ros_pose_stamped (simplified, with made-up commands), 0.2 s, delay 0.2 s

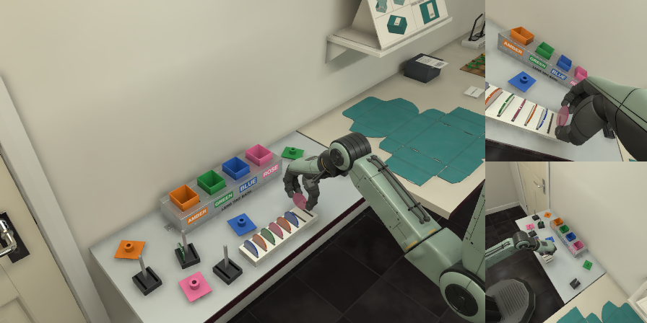R 493 -85 91, 1 0 -100, 97 -26 1, 41, tips 19 26 149, 31 90 150, 8 83 149, -13 50 68. Base. Camera 34 570 843, 57 -54 -62, -71 -70 -4
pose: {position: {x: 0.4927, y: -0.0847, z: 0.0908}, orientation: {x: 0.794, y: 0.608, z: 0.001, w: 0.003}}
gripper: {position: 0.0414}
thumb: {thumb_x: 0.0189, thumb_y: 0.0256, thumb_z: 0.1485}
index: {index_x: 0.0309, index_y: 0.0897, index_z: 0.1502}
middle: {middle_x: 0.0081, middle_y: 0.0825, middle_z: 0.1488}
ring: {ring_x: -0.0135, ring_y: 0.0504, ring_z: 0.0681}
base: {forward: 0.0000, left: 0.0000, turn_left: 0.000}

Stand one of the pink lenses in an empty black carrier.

pose: {position: {x: 0.5043, y: -0.1548, z: 0.1402}, orientation: {x: 0.784, y: 0.621, z: 0.000, w: 0.003}}
gripper: {position: 0.0264}
thumb: {thumb_x: 0.0204, thumb_y: 0.0342, thumb_z: 0.1473}
index: {index_x: 0.0298, index_y: 0.0808, index_z: 0.1490}
middle: {middle_x: 0.0081, middle_y: 0.0825, middle_z: 0.1489}
ring: {ring_x: -0.0135, ring_y: 0.0504, ring_z: 0.0680}
